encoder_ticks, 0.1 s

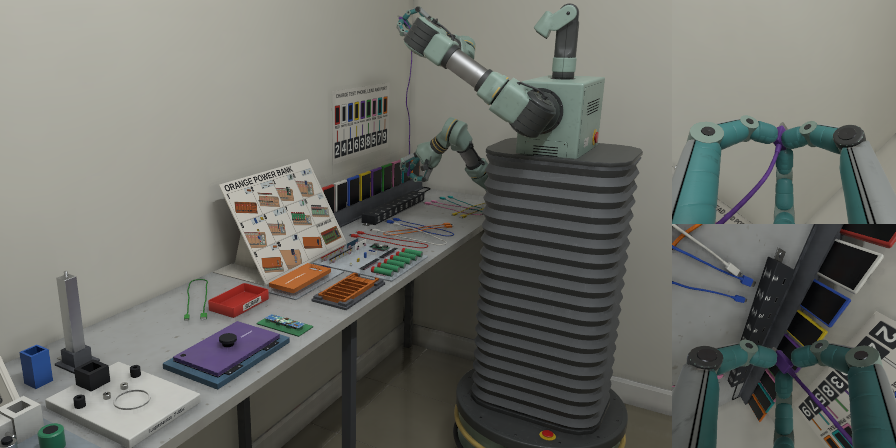R joints 32 -3 -43 119 41 -146 99, 527 -30 188, 73 -9 -68, 67 -9 73, 17, tips 0 -17 133, 15 8 133, -14 8 133. L joints 123 9 -98 111 51 -125 -37, 565 -31 700, 91 0 42, -42 0 91, 9, tips 0 6 132, 14 -7 132, -14 -7 132. Torso joints 386. Base. Camera -467 1975 679, 52 -80 -29, -84 -54 0
2409,2015,1562,3398,2510,389,3175,17,0,-17,133,15,8,133,-14,8,133,3451,2153,935,3308,2625,628,1624,9,0,6,132,14,-7,132,-14,-7,132,386,0,0,2048

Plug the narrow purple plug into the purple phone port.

2409,2015,1563,3399,2511,388,3174,8,0,-12,133,10,5,133,-10,6,133,3451,2153,935,3308,2625,628,1624,0,0,-1,128,-12,3,106,12,3,106,386,0,0,2048
